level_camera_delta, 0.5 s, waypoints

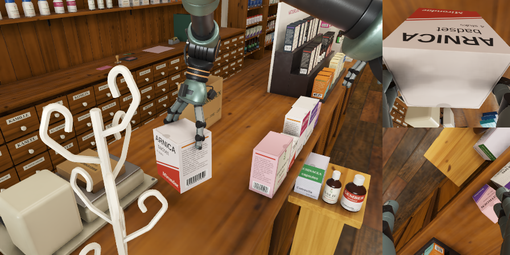R 679 362 1050, 0 100 0, -98 0 -19, 126, tips 0 -75 146, 12 74 147, -12 74 147. L -25 367 654, -24 94 -24, 62 -4 -78, 117, tips 0 67 148, 12 -67 148, -12 -66 148. Camera 584, 0 47 88, 100 1 0

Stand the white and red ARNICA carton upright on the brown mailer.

R500500500500500500500 L351441549499567498485t500485503i500513503m500513503
